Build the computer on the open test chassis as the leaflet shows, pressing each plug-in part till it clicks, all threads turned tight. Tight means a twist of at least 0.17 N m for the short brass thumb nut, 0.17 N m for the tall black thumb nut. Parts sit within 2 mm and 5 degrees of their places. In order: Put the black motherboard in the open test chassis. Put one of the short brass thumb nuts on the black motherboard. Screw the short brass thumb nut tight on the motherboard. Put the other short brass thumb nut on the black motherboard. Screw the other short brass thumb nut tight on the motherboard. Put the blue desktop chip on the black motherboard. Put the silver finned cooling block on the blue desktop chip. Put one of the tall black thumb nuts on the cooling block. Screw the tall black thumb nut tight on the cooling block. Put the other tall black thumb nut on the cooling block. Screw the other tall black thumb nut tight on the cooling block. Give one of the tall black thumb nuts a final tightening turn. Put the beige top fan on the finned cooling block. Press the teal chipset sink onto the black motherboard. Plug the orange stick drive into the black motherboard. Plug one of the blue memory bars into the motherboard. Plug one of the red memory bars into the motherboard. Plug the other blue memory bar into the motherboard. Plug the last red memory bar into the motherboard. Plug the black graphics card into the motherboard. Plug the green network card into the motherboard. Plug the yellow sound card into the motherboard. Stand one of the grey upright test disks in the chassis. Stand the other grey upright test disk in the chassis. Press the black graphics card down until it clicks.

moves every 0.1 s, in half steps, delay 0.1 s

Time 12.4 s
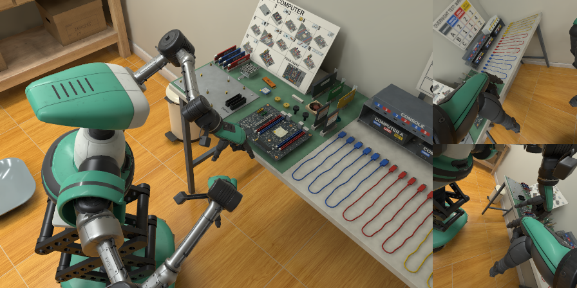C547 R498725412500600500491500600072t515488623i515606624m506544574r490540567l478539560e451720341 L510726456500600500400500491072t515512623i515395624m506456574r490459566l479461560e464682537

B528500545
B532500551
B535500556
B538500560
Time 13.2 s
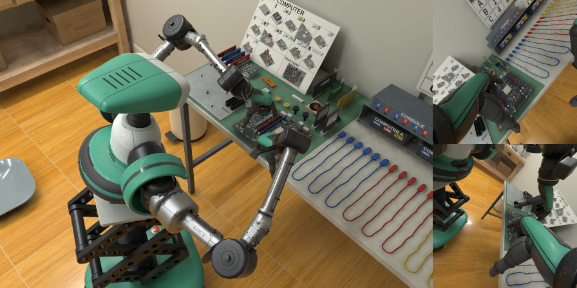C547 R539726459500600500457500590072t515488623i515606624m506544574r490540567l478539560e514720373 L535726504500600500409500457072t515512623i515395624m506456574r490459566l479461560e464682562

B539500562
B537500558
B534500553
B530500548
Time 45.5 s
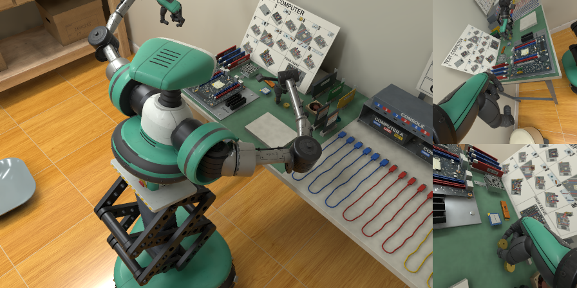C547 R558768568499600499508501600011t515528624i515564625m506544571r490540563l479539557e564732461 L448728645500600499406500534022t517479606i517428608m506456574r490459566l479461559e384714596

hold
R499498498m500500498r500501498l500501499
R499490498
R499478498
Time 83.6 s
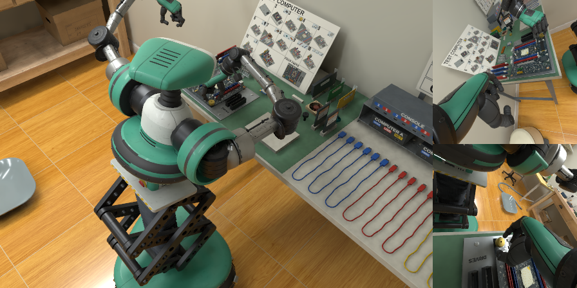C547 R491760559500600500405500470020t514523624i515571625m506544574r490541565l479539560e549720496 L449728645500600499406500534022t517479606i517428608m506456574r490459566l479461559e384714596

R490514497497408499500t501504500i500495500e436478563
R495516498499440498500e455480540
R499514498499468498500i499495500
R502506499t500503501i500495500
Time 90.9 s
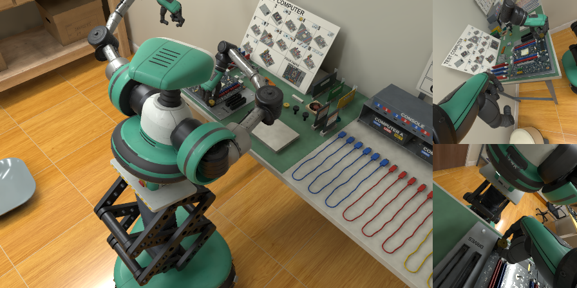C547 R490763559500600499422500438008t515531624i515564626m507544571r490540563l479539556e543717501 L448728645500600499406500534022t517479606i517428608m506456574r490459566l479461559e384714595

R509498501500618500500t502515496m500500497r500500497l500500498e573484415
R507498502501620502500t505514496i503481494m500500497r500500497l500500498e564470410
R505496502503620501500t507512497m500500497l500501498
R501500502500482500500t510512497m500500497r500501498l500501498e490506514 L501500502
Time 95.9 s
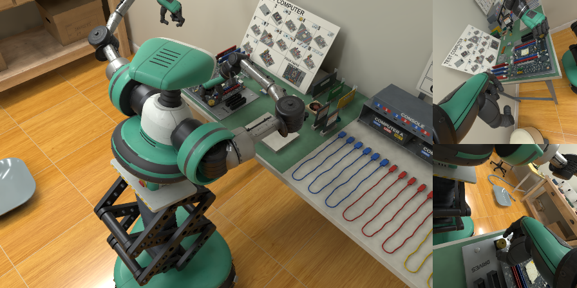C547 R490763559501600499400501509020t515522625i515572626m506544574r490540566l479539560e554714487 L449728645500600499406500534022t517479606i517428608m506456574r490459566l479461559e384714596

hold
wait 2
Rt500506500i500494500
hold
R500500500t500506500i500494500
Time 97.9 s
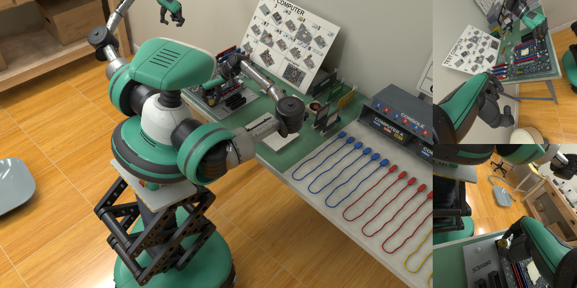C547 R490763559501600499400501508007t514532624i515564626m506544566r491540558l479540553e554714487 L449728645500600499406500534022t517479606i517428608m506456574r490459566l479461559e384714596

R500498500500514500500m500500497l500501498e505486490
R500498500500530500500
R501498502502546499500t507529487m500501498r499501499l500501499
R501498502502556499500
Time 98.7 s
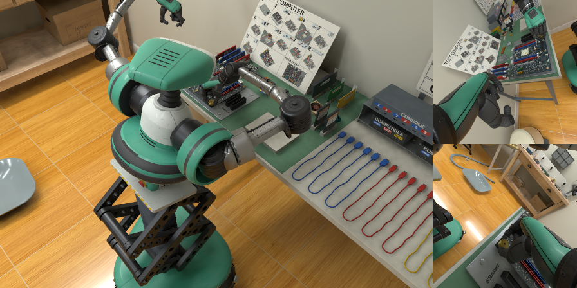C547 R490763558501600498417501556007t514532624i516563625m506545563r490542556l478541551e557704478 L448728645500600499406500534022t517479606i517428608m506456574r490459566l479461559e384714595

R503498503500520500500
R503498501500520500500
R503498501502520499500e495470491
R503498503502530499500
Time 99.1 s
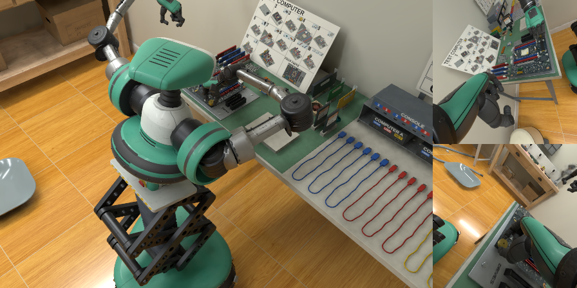C547 R490763558500600499426501567007t513532624i516563625m506545563r490543556l478541551e557699476 L448728645500600499406500534022t517479606i517428608m506456574r490459566l479461559e384714596

R503498503500544500500t509530487i505471487
R501498504500556500500
R501498502500560500500e454412498
R503498501499552498500t514530487
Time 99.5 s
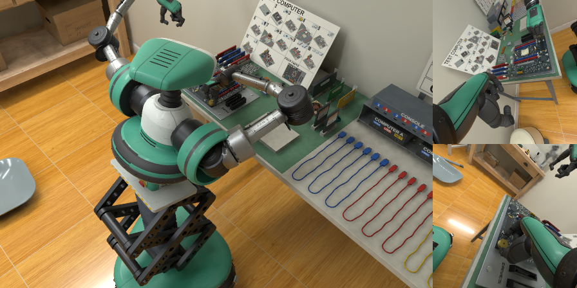C547 R490764558500600499450501587007t509532623i516562625m506545563r490543556l478541551e552686475 L448728645500600499406500534022t517479606i517428608m506456574r490459566l479461559e384714596

R503500501500484500500e513526501
R503500501t518531487
Rt518532487i504474488
hold
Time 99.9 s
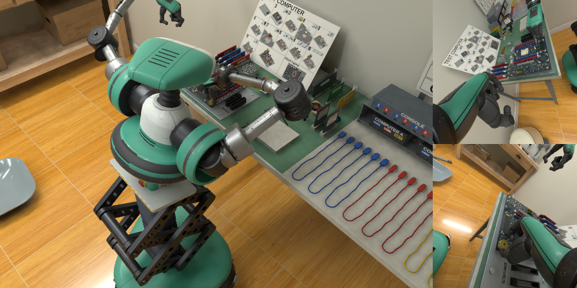C547 R490764559499600499448501585008t511531624i517561625m506545563r490543556l478541551e553690475 L449728645500600499406500534022t517479606i517428608m506456574r490459566l479461559e384714596

hold
R499498498501524497500i502472487
R499498498501542497500
R497498499501536497500t515532486
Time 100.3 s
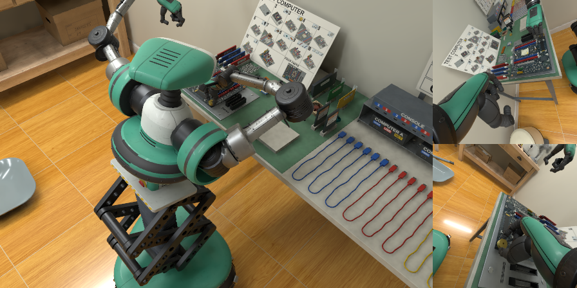C547 R490763559500600499457501590007t511531624i518561625m506545563r490543556l478541551e550684475 L449728645500600499406500534022t517479606i517428608m506456574r490459566l479461559e384714596

hold
Rt520532486i503473488
hold
Rt515525491i502478491
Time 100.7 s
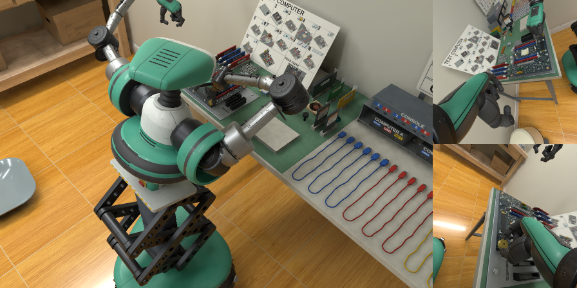C547 R490763559500600499467501594007t509531624i517561625m506545563r490543556l478541551e549682476 L449728645500600499406500534022t517479606i517428608m506456574r490459566l479461559e384714596

Rt506509498i501492498
Rt499500500i501500500
Rt500499500i500501500
R502498499t501498500i500502500
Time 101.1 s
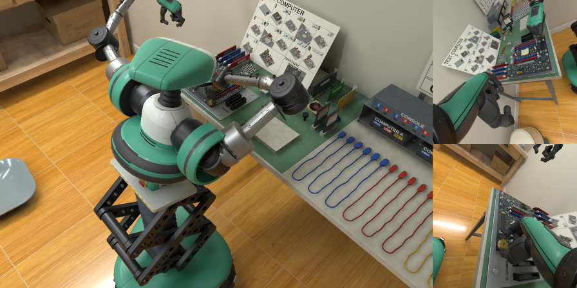C547 R490763559501600499467501594010t507529624i518563626m506545563r490543556l478541551e549682476 L448728645500600499406500534022t517479606i517428608m506456574r490459566l479461559e384714596

Rt501498500i500502500
Rt502494500i500505500m500499502r500499501l500499501
Rt504493500i498508499m500499505r500499502l501498503
Rt505495500m500498507r500498506l500498505
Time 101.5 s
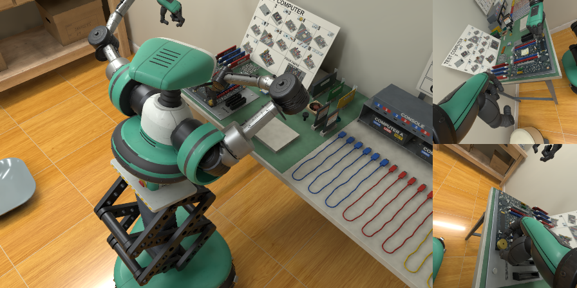C547 R490763559501600499467501595016t509525624i518567626m506545564r490542556l478541552e549682475 L449728645500600499406500534022t517479606i517428608m506456574r490459566l479461559e384714596

Ri498502500m500499507r500499504
Rt503500500m500500506r500497504l500500502
R500494500r500498503l501500502
R500490500m500500502r500499503
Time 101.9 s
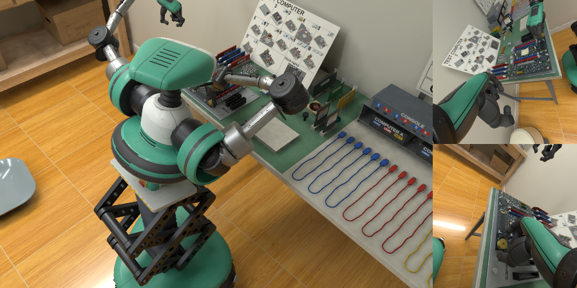C547 R490763559501600499467501595020t514522624i516571626m506543573r490539562l478539556e549682475 L449728645500600499406500534022t517479606i517428608m506456574r490459566l479461559e384714596

R500486500m500500501r500500502
R499484498m500500501r500500502l500500502
R499480498r500501502
R499476498l500500502
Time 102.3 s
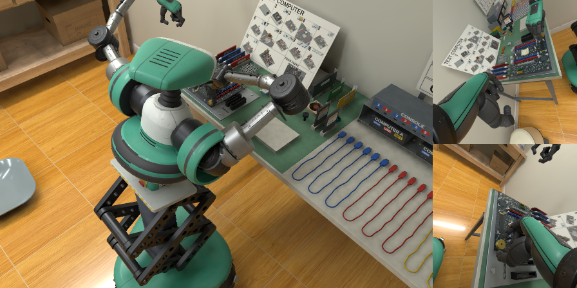C547 R490760558501600499468501595020t514522624i516571626m506543574r490539565l479539558e549681474 L449728645500600499406500534022t517479606i517428608m506456574r490459566l479461559e384714596

R500468500e496488489
R500460500
R497462499
R496474500
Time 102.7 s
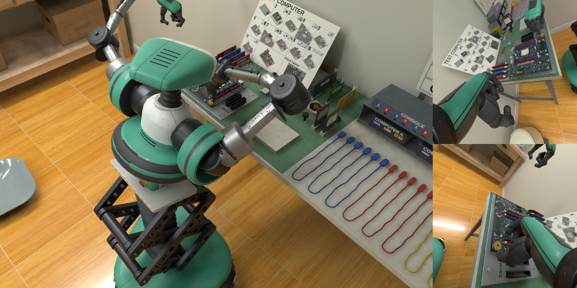C547 R490753559501600499468501595020t514522624i516571626m506543574r490540566l479539560e548679472 L448728645500600499406500534022t517479606i517428608m506456574r490459566l479461559e384714596

R496488500
hold
hold
B500501500
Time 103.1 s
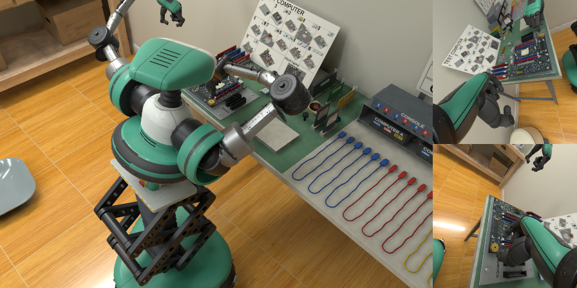C547 R490751559501600499468501595020t514522624i516571626m506543574r490540566l479539560e548679471 L449728645500600499406500534022t517479606i517428608m506456574r490459566l479461559e384714596

B501508500
B502520500
B503533500
B504544500
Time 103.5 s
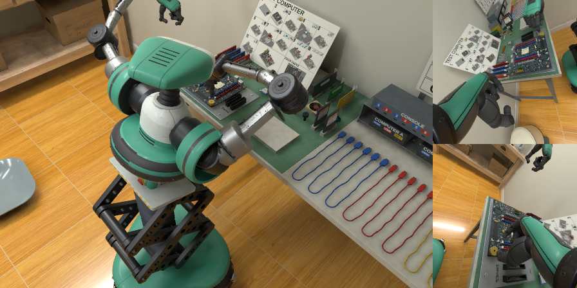C547 R485751566501600500468501595020t514522624i516571626m506543574r490540566l479539560e544679477 L443728652499600499406500534022t517479606i517428608m506456574r490459566l479461559e380714602

B505550500
B505551500
B505547500
B504539499
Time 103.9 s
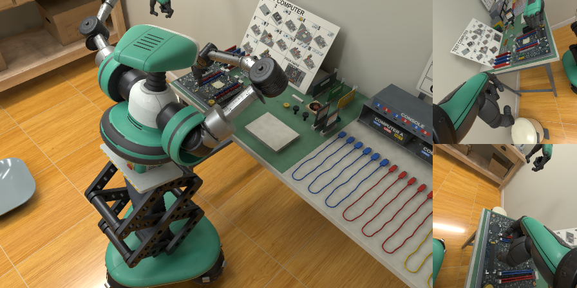C547 R474751582501600499467501595020t514522624i516571626m506543574r490540566l479539560e532679494 L432728668500600499406500534022t517479606i517428608m506456574r490459566l479461559e369714618

B503526500
B501512500
hold
hold
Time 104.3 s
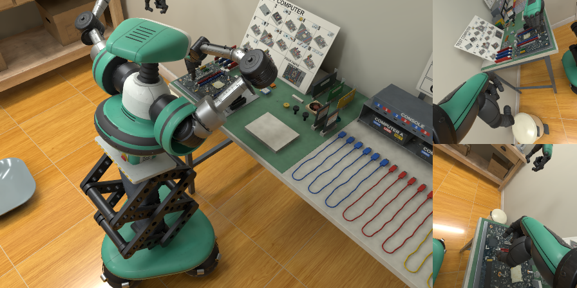C547 R470751587501600499468501595020t514522624i516571626m506543574r490540566l479539560e529679500 L429728673500600499406500534022t517479606i517428608m506456574r490459566l479461559e365714624

hold
hold
hold
hold
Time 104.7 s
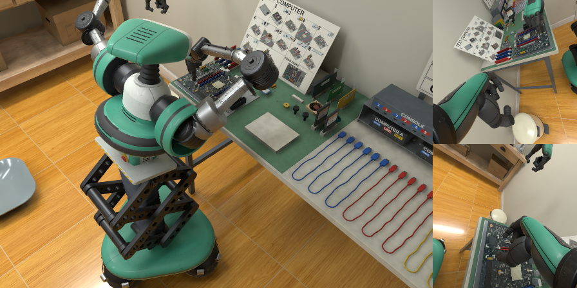C547 R470751587501600499468501595020t514522624i516571626m506543574r490540566l479539560e529679500 L429728674500600499406500534022t517479606i517428608m506456574r490459566l479461559e365714624

hold
R501488497 L501490497
R502478499 L501480497
R518466496500502500500 L507468489
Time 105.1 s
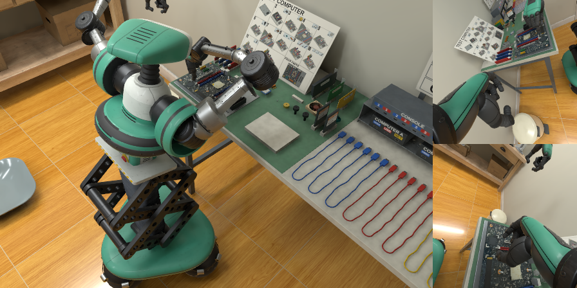C547 R470749587501600499468501595020t514522624i516571626m506543574r490540566l479539560e529679499 L429726673500600499406500535022t517479606i517428608m506456574r490459566l479461559e365714624

R539464490500504500500 L517464477
R573480479500508500500 L534482449
R601500468500512500500e534522425 L551504425
R621512463500516500500e535532416 L559518414
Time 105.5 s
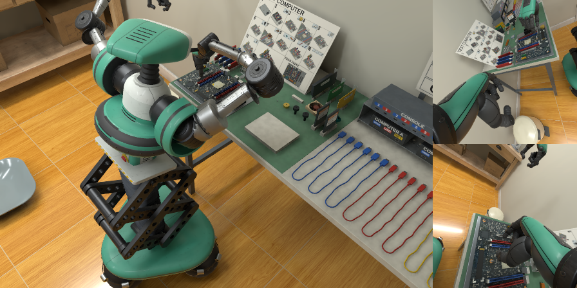C547 R484745583501600499473501596020t514522624i516571626m506543574r490540566l479539560e534682488 L435723664499600499406500534022t517479606i517428608m506456574r490459566l479461559e364714624

R625512464500516500500e530536416 L559520412502500499500
R627514463500516500500e525542420 L548520424
R627514463499514498500e517540427 L539516440499498498500
R627514463497516499500e513538431 L528510460
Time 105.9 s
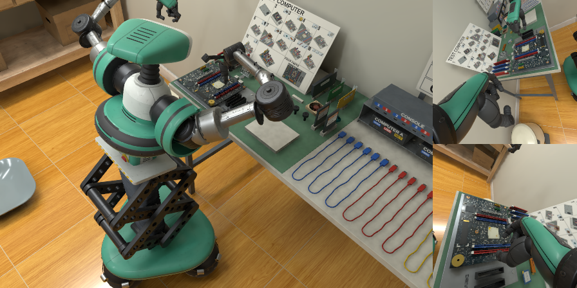C547 R513748574500600500485500599020t514522624i516571626m506543574r490540566l479539560e539690471 L446727647499600500406499534022t517479606i517428608m506456574r490459566l479461559e361716622

R627514463498516501500e509540439 L516506475
R626514461500516500500e505538445 L507502489
R624514462499514498500e501532452
R624514462499514498500
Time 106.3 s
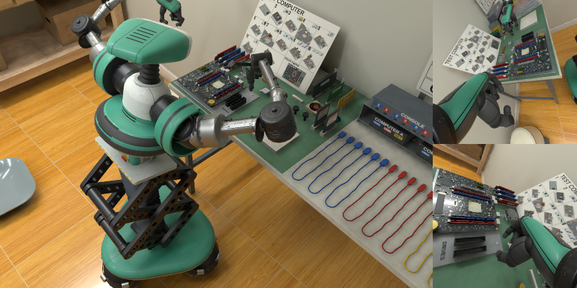C547 R536751567500600500494500600020t514522624i516571626m506543574r490540566l479539560e541698459 L448728645500600500406500534022t517479606i517428608m506456574r490459566l479461559e361716622

R625514464500516500500 L500500500
R621512465500516500500
R609514467499514498500e500514489
R579526477499510498500
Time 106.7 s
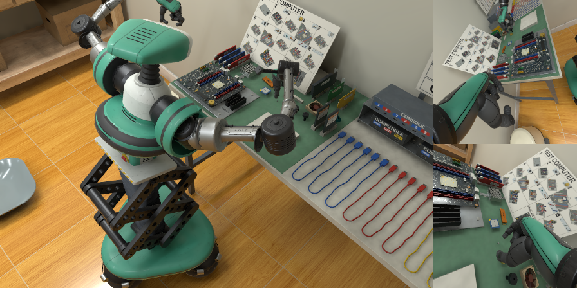C547 R560754560499600500505500600020t514522624i516571626m506543574r490540566l479539560e541703454 L448728645500600499406500534022t517479606i517428608m506456574r490459566l479461559e361717622

R546538487
R521538494
R507528497
R500514500
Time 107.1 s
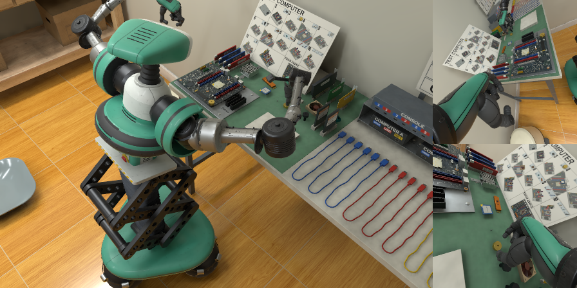C547 R567761558500600499507501600020t514522624i516571626m506543574r490540566l479539560e541706454 L448728645500600499406500534022t517479606i517428608m506456574r490459566l479461559e361717622

R498506501500502500500
R498500501
hold
hold
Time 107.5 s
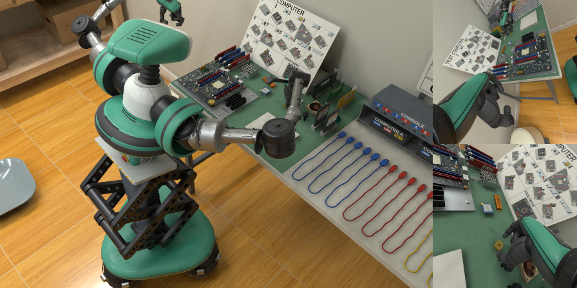C547 R567762558500600499508501600020t514522624i516571626m506543574r490540566l479539560e542706454 L448728645500600499406500534022t517479606i517428608m506456574r490459566l479461559e361717622

hold
R500504500
R500512500
R499520498
R499522498
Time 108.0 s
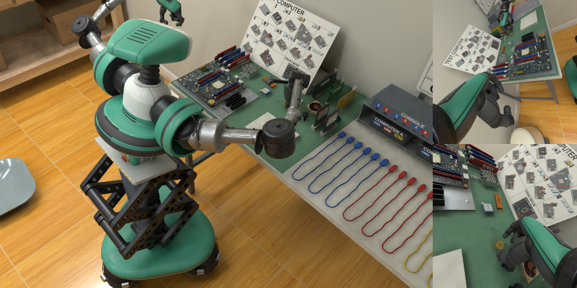C547 R567765558500600499508501600020t514522624i516571626m506543574r490540566l479539560e542707454 L448728645500600499406500534022t517479606i517428608m506456574r490459566l479461559e361717622

R500520500
R500516500
hold
hold
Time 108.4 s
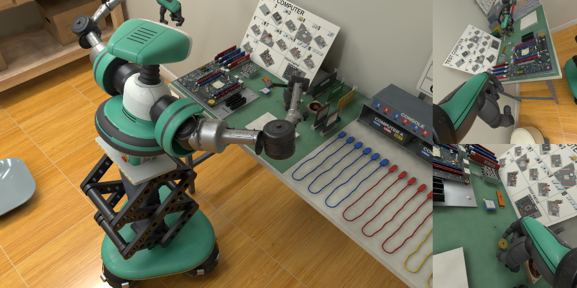C547 R567768558500600499508501600020t514522624i516571626m506543574r490540566l479539560e542708455 L448728645500600499406500534022t517479606i517428608m506456574r490459566l479461559e361717622

hold
Rt500504501i499495500
hold
Ri500494500
Rt500505500i500494500
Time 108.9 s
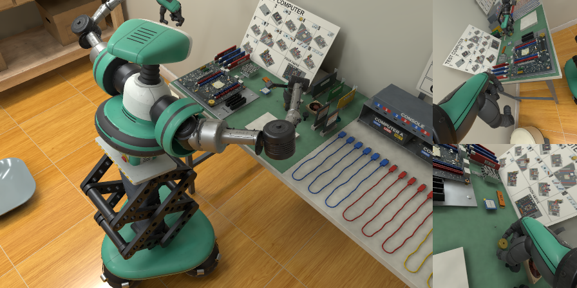C547 R567768558500600499508501600014t515526625i515566626m506543574r490540566l479539560e542708455 L448728645500600499406500534022t517479606i517428608m506456574r490459566l479461559e361717622

Rt501506500i501493500
Rt500506500i500498500
Rt501503499i501495499
Rt500507498i501490497m500500499r500500499l500500499
Rt501510497i502486496m500500497r500500497l501500497
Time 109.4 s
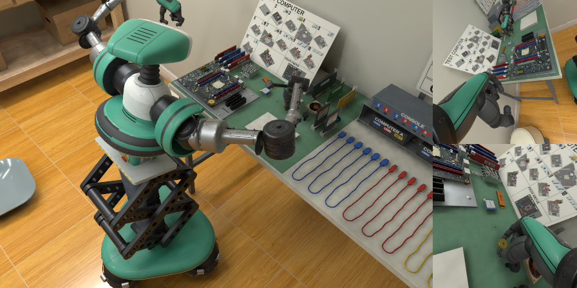C547 R567768558500600499508501600011t515529625i515565626m506543574r490540566l479539560e542708455 L448728645500600499406500534022t517479606i517428608m506456574r490459566l479461559e361717622

Rt501510497
Rm500500497r500500497l501501497
Rm500500497r500500497l501500497
Rt500507498i501491497m500500497r500500497l500500498
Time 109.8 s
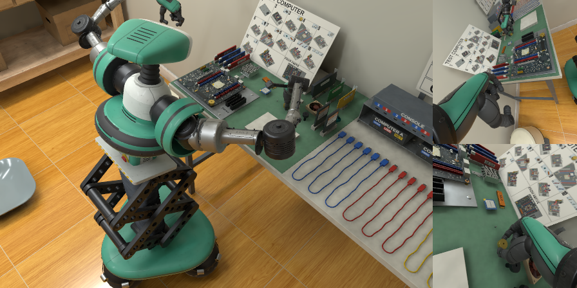C547 R567768558500600499508501600010t515529624i515563626m507544571r490540563l479540556e542708455 L448728645500600499406500534022t517479606i517428608m506456574r490459566l479461559e361717622

Rt500504499i501494498m500500497r500500497l500500498
Rm500500497r500501498l500501499
R499494498
R499484498m499500500r499501500
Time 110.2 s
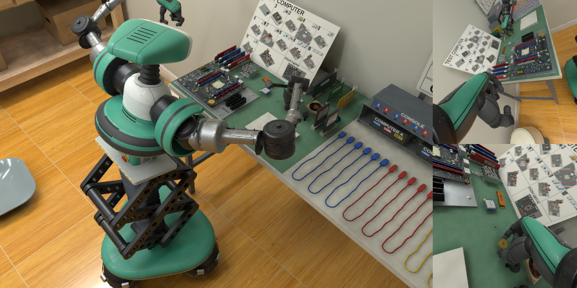C547 R567768558500600499508501600010t515529624i515564626m507544567r491540559l479540554e542708455 L448728645500600499406500534022t517479606i517428608m506456574r490459566l479461559e361717622

R496466501e496486500
R488444502500496500500t500506499i501492498m500500501e494476502
R464438512500480500500t500505499i501493499e498480505
R430456524498460501500e503490520
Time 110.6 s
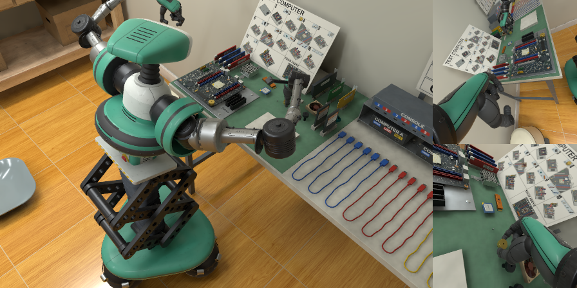C547 R565760558500600499506501600011t515528625i515563626m506544567r490541560l479540554e541705455 L448728645500600500406500534022t517479606i517428608m506456574r490459566l479461559e361717622

R405472538500446500500e508494533
R391490541500438500500t501507498i501493498e510496543
R386496543500436500500t501508498i501492497m500500499e511496551
R383498542500434500500t501509498i501491497m500501498r500501499l500500499e511496564
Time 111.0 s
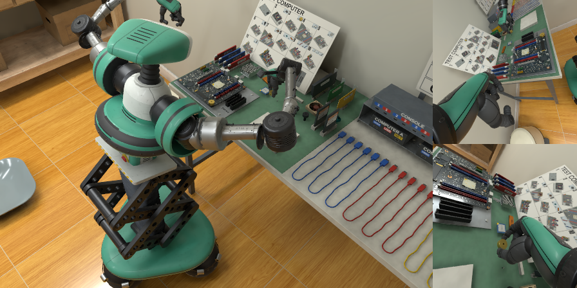C547 R543755567500600499462501592010t515528624i516563626m507544567r490541560l479540554e543703463 L448728645500600499406500534022t517479606i517428608m506456574r490459566l479461559e361717622

R383498542500434500500t500510498i501490497r500501498l500501498e509502574
R386498543501434502500t500511497m500501498e505500581
R386498543501436502500i501489497m500500498r500501498l500501498e501502587
R386498543501436502500t501511497m500500498r500501498e494500596
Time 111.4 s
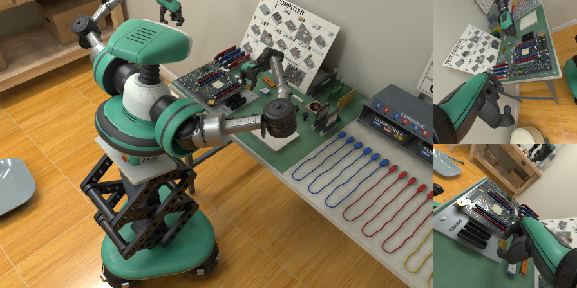C547 R522754575501600499428501569010t515529624i515562625m507545565r490542558l478541552e544703479 L448728645500600500406500534022t517479606i517428608m506456574r490459566l479461559e361716622

R383500542501436502500m500500498
R386496543501436502500
R385498541500436500500e468508613
R386498543500434500500e454506616
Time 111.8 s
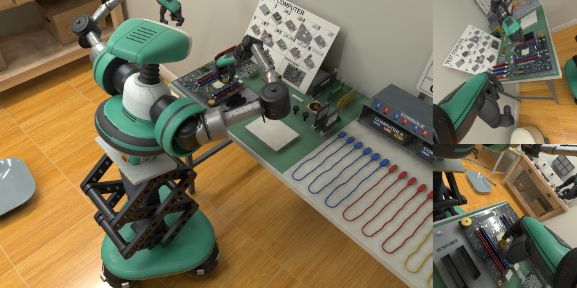C547 R495754585500600499403500524010t515529624i515563626m507545563r490542556l478542551e540704502 L448728645500600500406500534022t517479606i517428608m506456574r490459566l479461559e361717622

R385498541501434502500e441506616
R385498541501436502500e428510615
R387498540501438502500
R389500540500440500500e404532607
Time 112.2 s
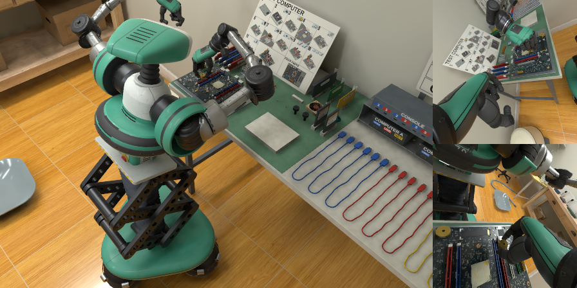C547 R475754592500600499401500483010t515529624i515563626m507545563r490542556l478542551e526707526 L448728645500600500406500534022t517479606i517428608m506456574r490459566l479461559e361717622

R404506534500446500500e403530588
R428518525502460499500
R456524514502476499500
R482526504t502509498i502490497
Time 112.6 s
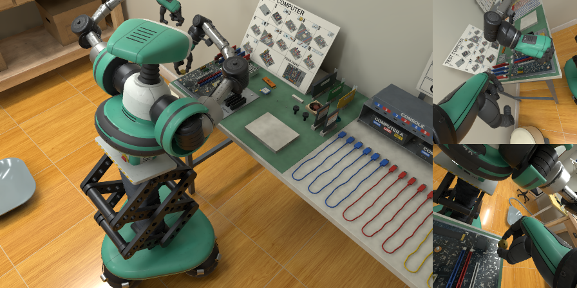C547 R456757599500600499414499450010t515529624i515563626m507545563r490542556l478542551e509712540 L448728645500600499406500534022t517479606i517428608m506456574r490459566l479461559e361717622

R498520501t501506499i501493498m500500501
R503510501501500502500t501504499i501495499m500500502r500500501l501499501
Rt500505499m500499503r500499502l501499502
Rm500499503r500499503l501499503
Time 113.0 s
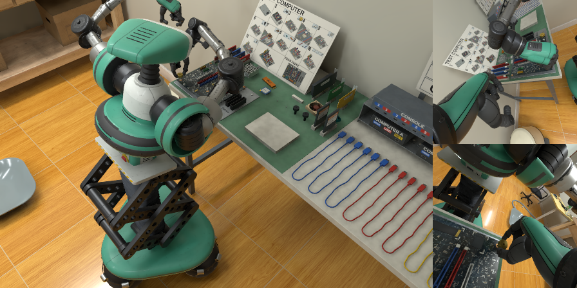C547 R456760599499600500414499449011t515528624i515563626m507545564r490542557l478541552e509713540 L448728645500600499406500534022t517479606i517428608m506456574r490459566l479461559e361717622

hold
hold
Rt501507498i501493498m500500501
R500500500499500498500t501508498i501491498l500500499
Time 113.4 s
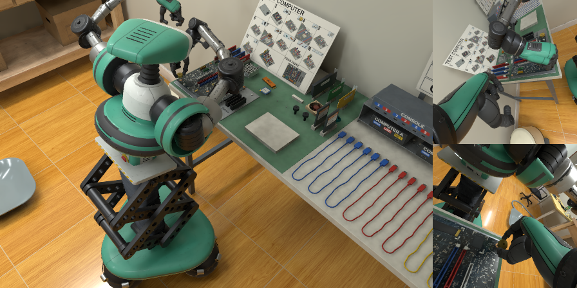C547 R456760599499600500414499449010t515529624i516563626m507544566r490541559l479540554e509713540 L448728645500600499406500534022t517479606i517428608m506456574r490459566l479461559e361717622

R500502500500500496500t501509498m500501499r500501498
R500504500m500501498l500501498
R500506500499500498500i501491497
R500506500m500500498
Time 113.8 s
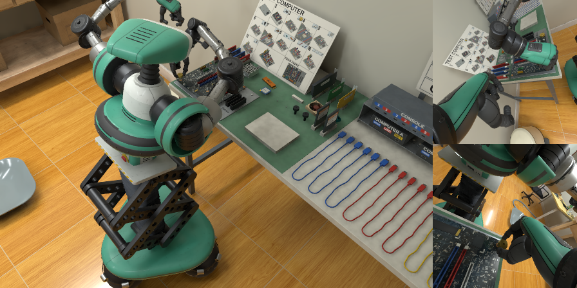C547 R456760600501600499414501449010t515529624i515563626m507545565r490542558l478541552e508713540 L448728645500600499406500534022t517479606i517428608m506456574r490459566l479461559e361717622

R500504500
R502502499
R502502499
R499502498
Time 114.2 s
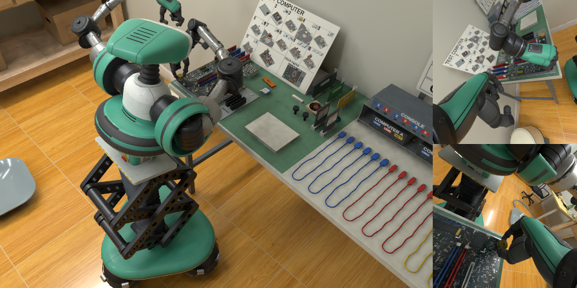C547 R456761600501600499414501449010t515529624i515562626m507544564r490542558l478541552e508714541 L448728645500600499406500534022t517479606i517428608m506456574r490459566l479461559e361717622

R499504498
hold
R500502500t500510498i501491498r500501499
Rt501512497i502489497l500500499
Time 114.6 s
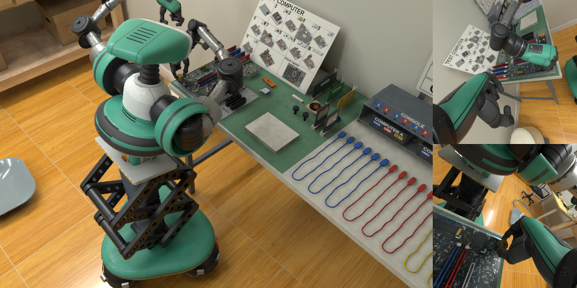C547 R456761599501600499414501449010t515529624i515562625m507544564r490543557l478541552e508714540 L448728645500600499406500534022t517479606i517428608m506456574r490459566l479461559e361717622

Rt501513496i502488496
Rt501515496i502486496m500501499r499500499
Rt501516495i502484495
Rt502518495i503483494
